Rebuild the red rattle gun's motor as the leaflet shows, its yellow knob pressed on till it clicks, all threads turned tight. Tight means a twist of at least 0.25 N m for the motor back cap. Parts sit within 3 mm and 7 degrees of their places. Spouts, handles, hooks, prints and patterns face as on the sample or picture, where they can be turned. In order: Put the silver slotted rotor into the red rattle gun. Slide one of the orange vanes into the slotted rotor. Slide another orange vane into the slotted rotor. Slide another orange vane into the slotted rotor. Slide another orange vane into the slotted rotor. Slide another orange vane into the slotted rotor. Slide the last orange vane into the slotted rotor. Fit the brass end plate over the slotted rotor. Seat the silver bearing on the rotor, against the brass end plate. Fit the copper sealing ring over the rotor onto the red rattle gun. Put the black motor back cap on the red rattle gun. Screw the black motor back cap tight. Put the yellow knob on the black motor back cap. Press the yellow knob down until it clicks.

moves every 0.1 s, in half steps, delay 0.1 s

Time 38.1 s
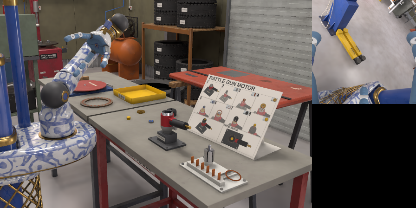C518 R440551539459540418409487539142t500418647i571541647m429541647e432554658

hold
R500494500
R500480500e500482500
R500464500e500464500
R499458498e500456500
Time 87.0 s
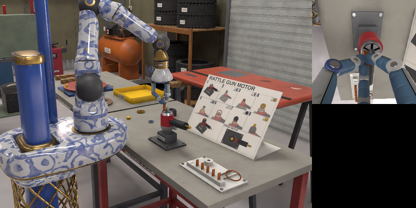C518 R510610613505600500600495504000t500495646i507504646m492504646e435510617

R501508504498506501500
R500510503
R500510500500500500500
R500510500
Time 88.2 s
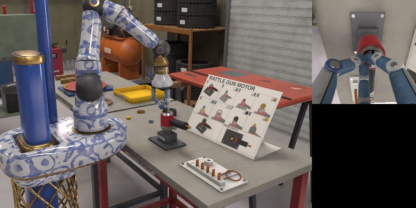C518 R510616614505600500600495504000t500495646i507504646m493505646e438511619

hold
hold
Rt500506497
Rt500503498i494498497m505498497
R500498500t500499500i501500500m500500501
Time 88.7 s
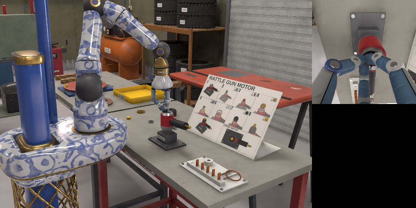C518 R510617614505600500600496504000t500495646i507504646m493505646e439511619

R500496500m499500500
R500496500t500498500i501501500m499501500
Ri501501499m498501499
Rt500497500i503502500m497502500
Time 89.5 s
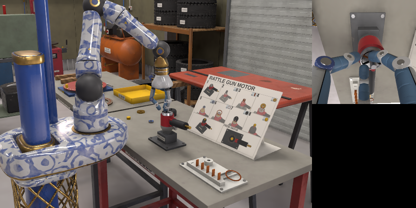C518 R510617614505600500600495504020t500483646i515509646m484509646e439511619

R501466494t500498501
R508456474502494493500
R522462446502490483500e479486463
R532480423503486475500e485486461
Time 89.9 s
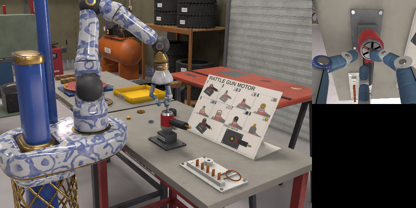C518 R512610610508600501599491507024t500480647i517510647m483510646e436509615

R534498416500486470500e491488462
R536512412495484471500e508488454
R538520408489482478500
R539526410486484485500
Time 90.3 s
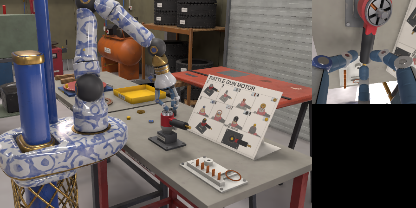C518 R519610593527596503595473518024t500480647i517510647m483510646e435506606

R537528419485486494500
R533528425486486498500
R536528425488484497500e543508354
R541532421488484497500e545518378
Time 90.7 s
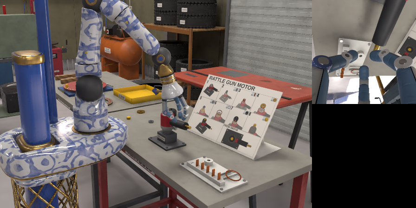C518 R527616575530595497591472531024t500480647i517510647m483510646e445504584

R541542421486484505500e560530394
R542546420489484516500e566540399
R537546424495486524500
R532546433500486530500
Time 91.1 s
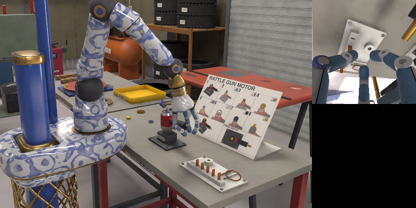C518 R535625558524597495588480543024t500480647i517510647m483510646e456510559

R531550441503488530500
R527556447505488529500
R519556463506490521500
R510552480503494510500
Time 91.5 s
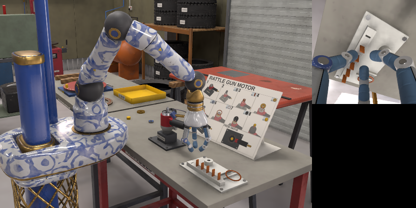C518 R540637547503600499586498551024t500480647i517510647m483510646e471524542

R502532493
R500512500
hold
hold
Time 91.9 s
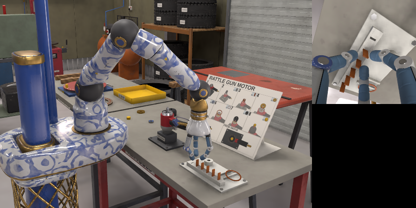C518 R540643545500600500585500553024t500480647i517510647m483510646e476530538

R500498500500498500500
R500500500t500502500i499499500m501499500
R500508500t500506500i496497500m504498500
R500518500
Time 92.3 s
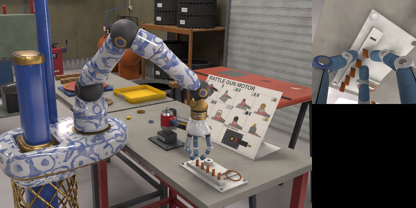C518 R540643545500600500585500553023t500481647i516510647m483510646e476530538

R500520500t500506500i496497500m504498500e506512491
R500516500t500506500i495497500m504497500
Rt500506500m504497500
R500502500t500506500i495497500m504497500
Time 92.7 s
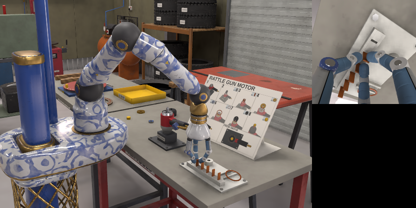C518 R540646545500600500585500553010t500489647i511506647m488507647e477533536

R500500500t500506500i495497500m505497500
Ri495497500m505498500
Rt500502499i497498499m503499499
Rt500504497i495497496m505497496
Rt500507495i491495493m509495494
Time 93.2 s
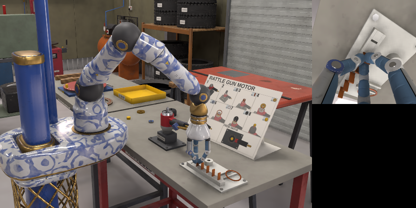C518 R540646545500600500585500553001t500494647i508504648m491505647e478533536

R500482500t500510495i488494492m512494493
R498456501499500498500
R494434515497494492500t500506497
R486424531494490482500t500506497m509495494
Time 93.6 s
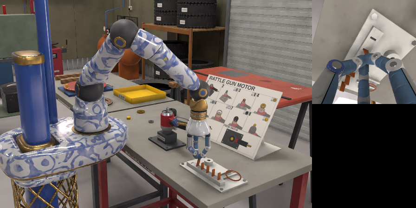C518 R540641545501600499584499554000t500497645i506503646m494503646e476530538

R478426544491486474500
R474436552490486470500
R470442560491484469500t500507496e421436578
R466442568494482472500m511494493
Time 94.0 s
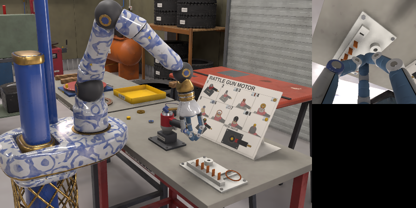C518 R537626555521598494577487562000t500496646i508504647m492504646e462516550

R466444571497482482500t500506496i489494494m510495494
R469450571501482494500t500501499i495498498m504499498
R470456570503482500500m503499498e449482549
R470460570502482503500t500501499i495499497e452494504
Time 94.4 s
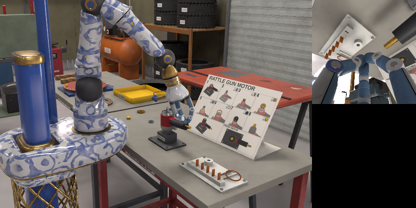C518 R530615570532594494567481572000t500496646i508504647m492504647e447506568

R471460567502482503500e456504466
R470454573505482506500e464508452
R465454582507480512500t500501499i495499498e480508460
R465460589507480522500e503504485
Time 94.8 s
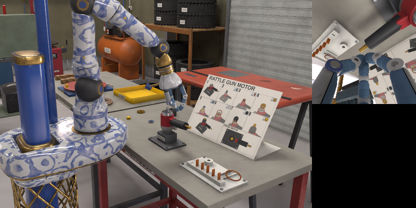C518 R523607585529596499558483579000t500495646i508504647m491505646e438505566

R468468587505482529500e525498516
R470484583503482533500e536492551
R469502581500484530500e533488583
R476522564501488522500
